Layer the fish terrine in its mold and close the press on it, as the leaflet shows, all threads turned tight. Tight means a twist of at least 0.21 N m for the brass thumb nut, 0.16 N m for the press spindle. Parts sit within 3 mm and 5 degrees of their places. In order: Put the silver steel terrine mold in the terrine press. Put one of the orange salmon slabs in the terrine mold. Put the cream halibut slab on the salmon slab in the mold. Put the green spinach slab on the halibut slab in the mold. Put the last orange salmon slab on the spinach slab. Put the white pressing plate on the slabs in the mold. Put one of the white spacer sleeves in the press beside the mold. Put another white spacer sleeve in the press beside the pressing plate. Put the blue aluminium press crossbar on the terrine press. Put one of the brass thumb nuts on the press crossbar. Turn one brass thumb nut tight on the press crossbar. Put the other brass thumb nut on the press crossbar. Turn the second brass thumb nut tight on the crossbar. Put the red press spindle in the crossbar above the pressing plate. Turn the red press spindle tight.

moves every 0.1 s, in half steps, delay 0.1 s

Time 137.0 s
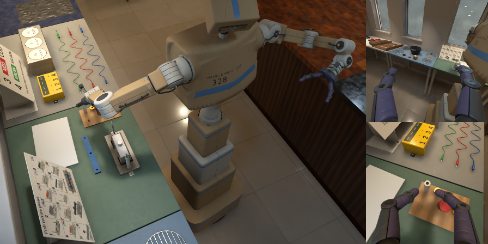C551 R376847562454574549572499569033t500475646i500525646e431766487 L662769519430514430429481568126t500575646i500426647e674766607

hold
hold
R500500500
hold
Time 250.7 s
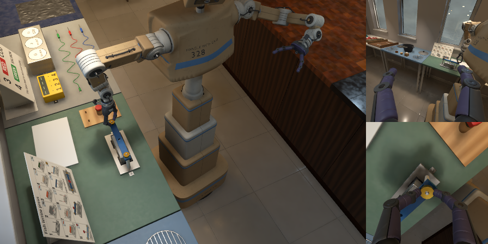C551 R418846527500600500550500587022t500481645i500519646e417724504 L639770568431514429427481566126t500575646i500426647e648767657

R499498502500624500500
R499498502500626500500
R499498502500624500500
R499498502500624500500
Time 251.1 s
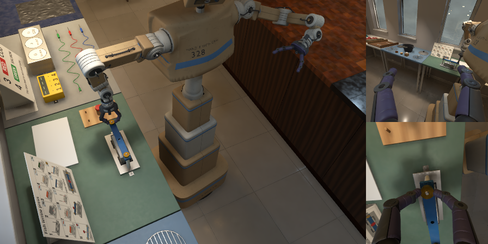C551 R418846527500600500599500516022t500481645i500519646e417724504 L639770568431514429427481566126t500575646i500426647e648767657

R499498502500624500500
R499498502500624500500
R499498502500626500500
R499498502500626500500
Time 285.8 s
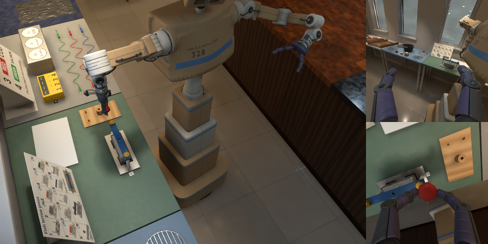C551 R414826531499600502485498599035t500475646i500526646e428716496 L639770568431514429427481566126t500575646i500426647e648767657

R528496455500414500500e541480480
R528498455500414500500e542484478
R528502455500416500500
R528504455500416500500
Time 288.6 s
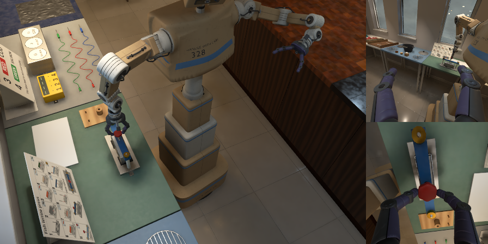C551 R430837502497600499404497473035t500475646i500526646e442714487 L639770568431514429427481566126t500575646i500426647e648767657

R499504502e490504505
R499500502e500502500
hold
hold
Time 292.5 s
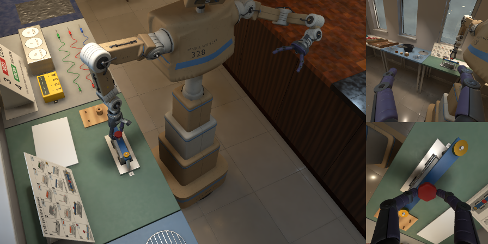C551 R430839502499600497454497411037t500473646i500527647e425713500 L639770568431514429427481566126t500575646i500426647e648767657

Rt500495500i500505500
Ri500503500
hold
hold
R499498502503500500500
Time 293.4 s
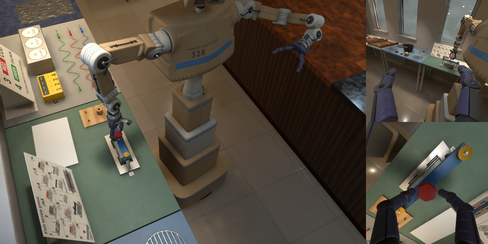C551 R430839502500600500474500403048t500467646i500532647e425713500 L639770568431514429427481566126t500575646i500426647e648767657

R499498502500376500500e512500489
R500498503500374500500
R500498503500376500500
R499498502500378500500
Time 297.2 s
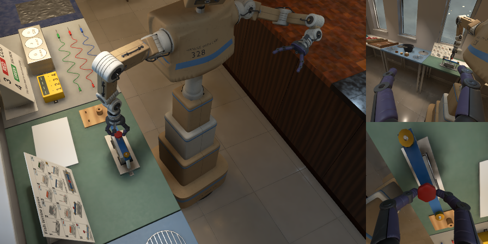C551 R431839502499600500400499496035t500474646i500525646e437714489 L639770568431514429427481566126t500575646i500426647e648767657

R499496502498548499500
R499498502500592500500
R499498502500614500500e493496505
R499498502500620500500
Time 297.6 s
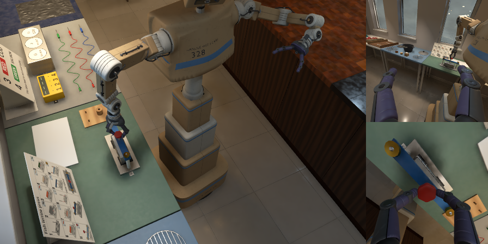C551 R430839502500600500407500537035t500474646i500525646e436714490 L639770568431514429427481566126t500575646i500426647e648767657

R499498502500624500500
R499498502500622500500
R499498502500622500500e491498508
R499498502500624500500
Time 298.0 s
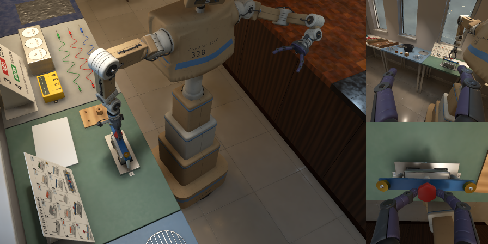C551 R430839502500600500468500595035t500474646i500525646e433714492 L639770568431514429427481566126t500575646i500426647e648767657

R499498502500622500500
R499498502500622500500e492498506
R499498502500622500500
R499498502500622500500
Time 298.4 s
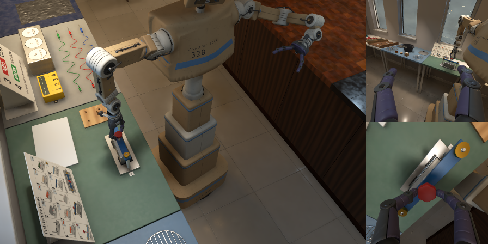C551 R431839502500600500552500585035t500474646i500525646e431713494 L639770568431514429427481566126t500575646i500426647e648767657

R499498502500622500500
R497498500500622500500e495498506
R497498500500624500500
R497498500500624500500
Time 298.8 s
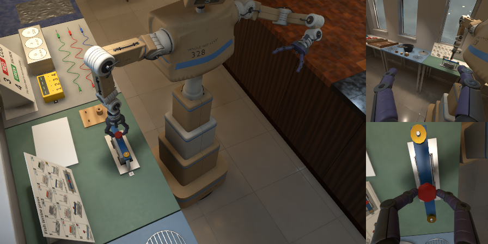C551 R431840502500600500599500517035t500474646i500526646e429713496 L639770568431514429427481566126t500575646i500426647e648767657

R499498502500622500500
R497498500500622500500e493500505
R497498500500622500500
R497498500500624500500
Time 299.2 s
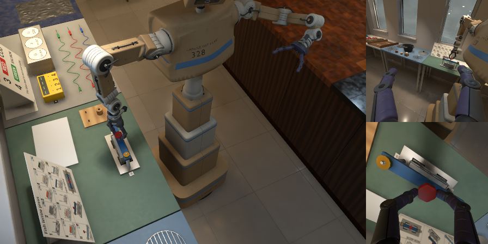C551 R431840502500600500576500435035t500474646i500526646e427713497 L639770568431514429427481566126t500575646i500426647e648767657

R497498500500622500500
R497498500500624500500
R496498502500622500500e496500505
R497498500500616500500
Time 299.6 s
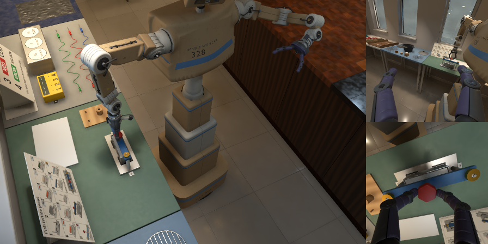C551 R431840502500600500500500400035t500474646i500525646e425714499 L639770568431514429427481566126t500575646i500426647e648766657

R499498502500574500500
R497498503500532500500
hold
hold
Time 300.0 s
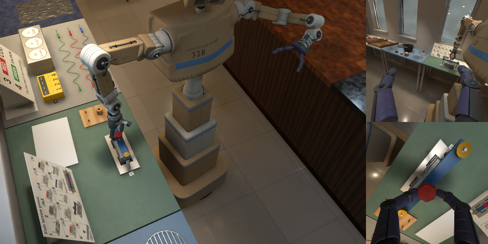C551 R431840502500600500457500410035t500474646i500525646e424714500 L639770568431514429427481566126t500575646i500426647e648767657

Rt500513496i500481494
Rt500504499i500493499
Rt500499500i500501500
Rt500497500i500503500
R499498502t500495500i500505500
hold
Rt500498500
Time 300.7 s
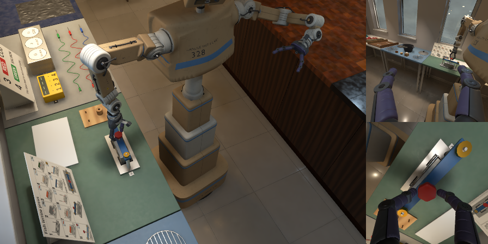C551 R430840502500600500458500409042t500470646i500529647e424714500 L639770568431514429427481566126t500575646i500426647e648767657

Rt500499500
Ri500501500
hold
R499498502500492500500
R499496502500452500500
R499496502498408499500
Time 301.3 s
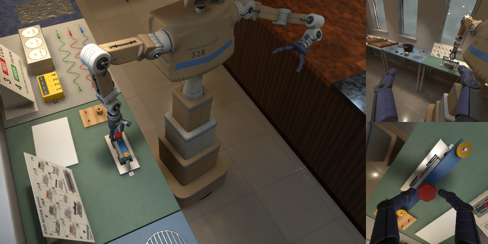C551 R430840502500600500459500409047t500468646i500531647e424714500 L639770568431514429427481566126t500575646i500426647e648767657

R499498502498384499500e511500491
R497498503500376500500
R499498502500376500500
R500498503500376500500
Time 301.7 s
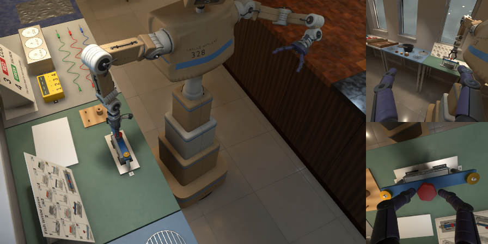C551 R430840502500600500531500405047t500468646i500532647e426713498 L639770568431514429427481566126t500575646i500426647e648767657

R499498502500378500500
R497498503500376500500e512500489
R499498502500376500500
R499498502500376500500
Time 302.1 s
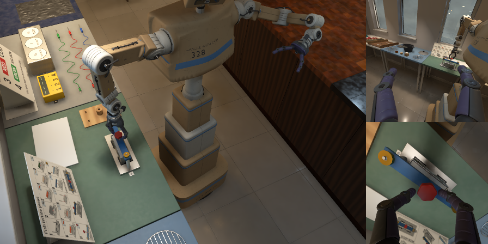C551 R430840502500600500593500462047t500468646i500532647e427713497 L639770568431514429427481566126t500575646i500426647e648767657

R499498502500376500500
R499498502498378499500e512500489
R500498503498378499500
R499498504500376500500
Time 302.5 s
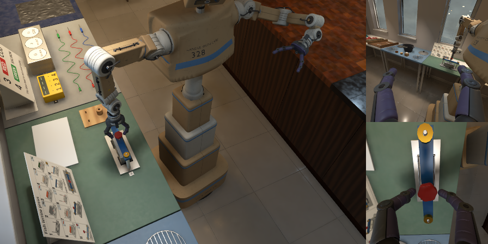C551 R430840501500600500588500547047t500468646i500532647e429714495 L639770568431514429427481566126t500575646i500426647e648767657

R499498502500378500500
R499498502500376500500e516502487
R499498502498376499500
R499496502498376499500
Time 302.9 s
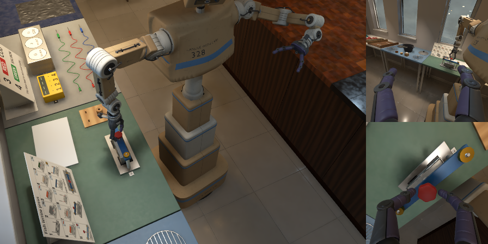C551 R430840502500600500532499595047t500468646i500532647e432714493 L639770568431514429427481566126t500575646i500426647e648767657

R497496503500376500500
R499498504499378502500e512504489
R499498502498378499500
R499498502498376499500
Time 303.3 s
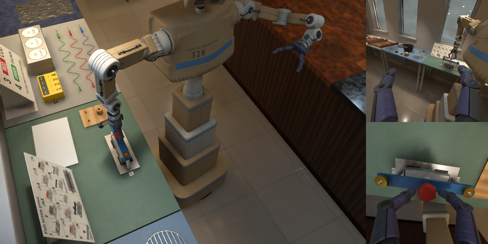C551 R430840502500600500439500579047t500468646i500532647e434714492 L639770568431514429427481566126t500575646i500426647e648767657

R499498502500376500500e513504490
R499498502500384500500
R499498502500426500500
R499498502498472499500
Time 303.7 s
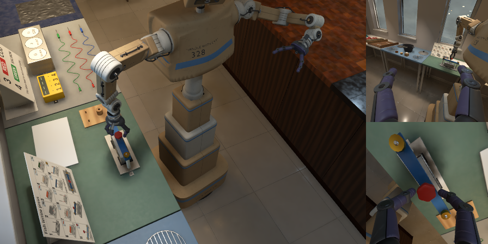C551 R430840502500600500400500504047t500468646i500532647e436715490 L639770568431514429427481566126t500575646i500426647e648767657

hold
R499498504500500500500
hold
hold
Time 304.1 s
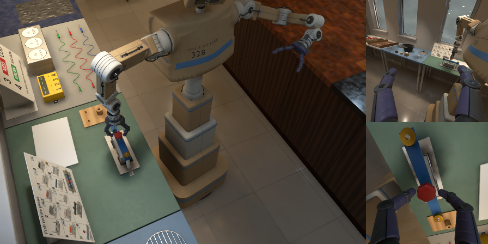C551 R430840502500600500400500491047t500468646i500532647e436715490 L639770568431514429427481566126t500575646i500426647e648767657

R499498502t500505500i500495500
hold
Rt500505500i500495500
Rt500502500i500495500
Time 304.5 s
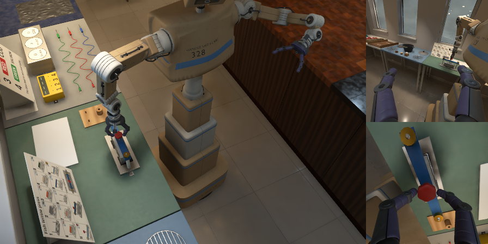C551 R430840502500600500400500491040t500471646i500528647e436715490 L639770568431514429427481566126t500575646i500426647e648767657

Rt500499500i500499500
Rt500506499i500491498
Rt500513496i500483494
Rt500518494i500476491
hold
Rt500517495i500476492
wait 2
R499498502500508500500
R499498502500548500500e500500500
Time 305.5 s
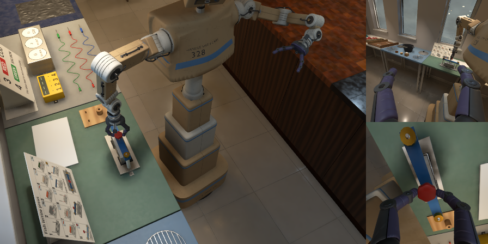C551 R430840502500600500400500491035t500474646i500525646e436715490 L639770568431514429427481566126t500575646i500426647e648767657

R499498502500594500500
R499498502500618500500
R499498502500622500500e491498508
R499498502500622500500
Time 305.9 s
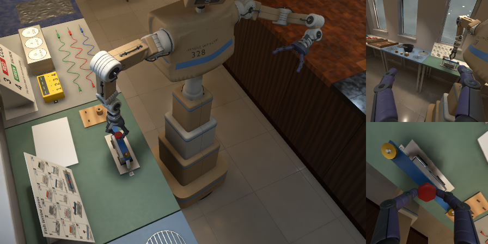C551 R430840502500600500410500544035t500474646i500525646e435715491 L639770568431514429427481566126t500575646i500426647e648767657

R499498502500622500500
R499498502500622500500e491498508
R499498502500624500500
R499498502500624500500
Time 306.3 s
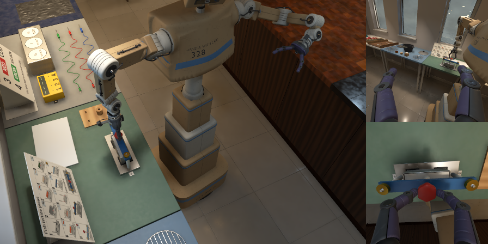C551 R431840502500600500475500597035t500474646i500525646e432714492 L639770568431514429427481566126t500575646i500426647e648767657

R499498502500622500500
R499498502500624500500e492500506
R499498502502624501500
R499498502502624501500
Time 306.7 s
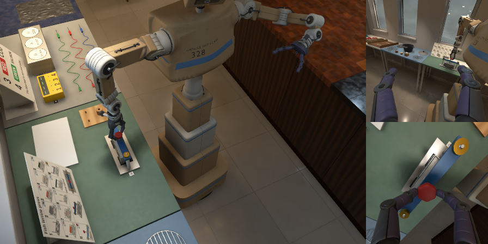C551 R431840502500600500558500581035t500474646i500525646e430714494 L639770568431514429427481566126t500575646i500426647e648767657

R499498502500624500500
R499498502500622500500e495500506
R499498502500622500500
R499498502500622500500
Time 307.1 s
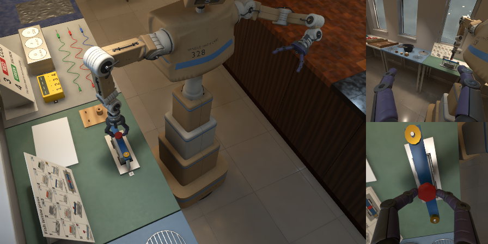C551 R431840502500600500600500508035t500474646i500525646e428714496 L639770568431514429427481566126t500575646i500426647e648767657

R497498500500624500500
R497498500500622500500
R499498502500624500500e495500503
R499498502500622500500
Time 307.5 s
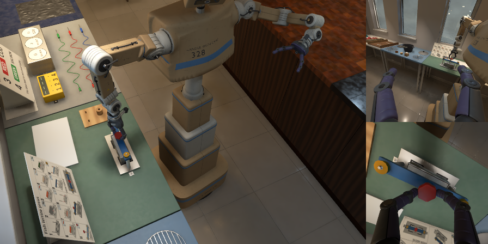C551 R431841502500600500570500428035t500474646i500525646e426714498 L639770568431514429427481566126t500575646i500426647e648767657

R497498500500624500500
R499498502500624500500
R499498502500614500500
R499498502500574500500
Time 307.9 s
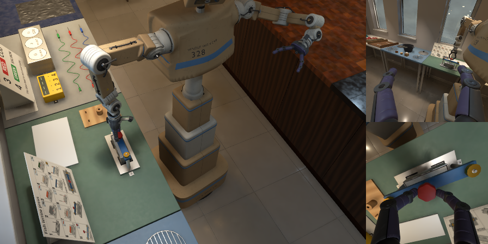C551 R431841502500600500491500400035t500474646i500525646e424714499 L639770568431514429427481566126t500575646i500426647e648766657

R499498502500530500500
R499498502500506500500
hold
Rt500513496i500482494
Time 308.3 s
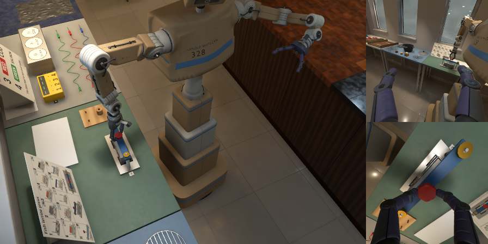C551 R431841502500600500459500409035t500474646i500525646e423715500 L639770568431514429427481566126t500575646i500426647e648766657

Rt500504499i500494499
Rt500499500i500501500
Rt500497500i500503500
Rt500496500i500505500
Rt500495500i500506500
Rt500497500i500504500
Rt500499500
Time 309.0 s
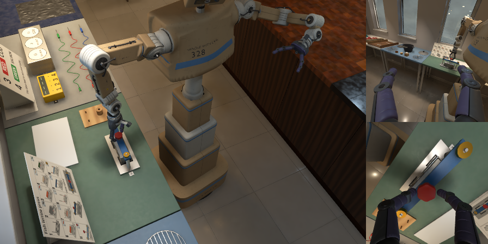C551 R430841501500600500459500409045t500468646i500530647e423715500 L639770568431514429427481566126t500575646i500426647e648766657

hold
hold
R499498502500492500500
R499498502500452500500e509500492
R499498502500408500500
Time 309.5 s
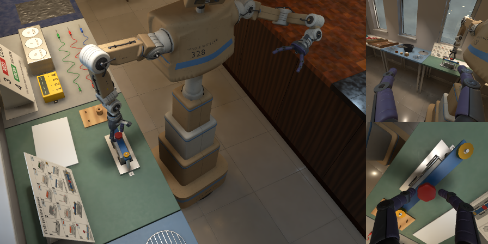C551 R430841501500600500463500407048t500467646i500532647e423715500 L639770568431514429427481566126t500575646i500426647e648766657

R500498503500380500500
R500498503500378500500
R499498502500376500500
R499498502498378499500e512500489
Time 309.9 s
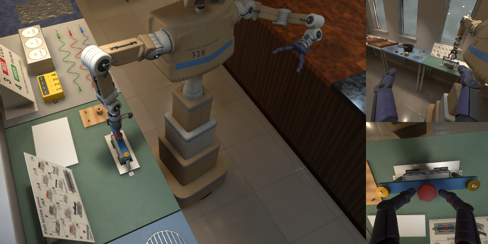C551 R431841502500600500543500410048t500467646i500532647e425715499 L639770568431514429427481566126t500575646i500426647e648767657

R499496502498378499500
R497498503500374500500
R499498502500376500500
R499498502500378500500
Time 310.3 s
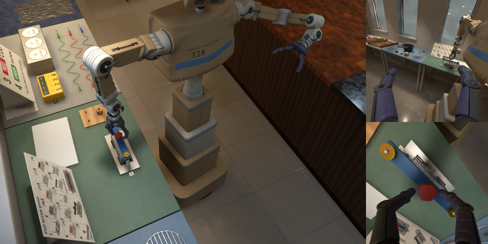C551 R430841502500600500597500475048t500467646i500532647e427714497 L639770568431514429427481566126t500575646i500426647e648767657

R499498502500376500500e512500489
R500498503500376500500
R497498503500378500500
R499498502498374499500e512500489
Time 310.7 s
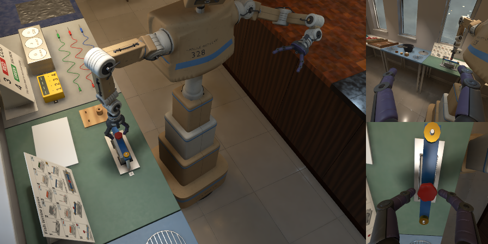C551 R430841502500600501588500548048t500467646i500532647e429715495 L639770568431514429427481566126t500575646i500426647e648767657

R499498502498376499500
R499498502500374500500
R500498503500376500500
R500496503500378500500e515502489
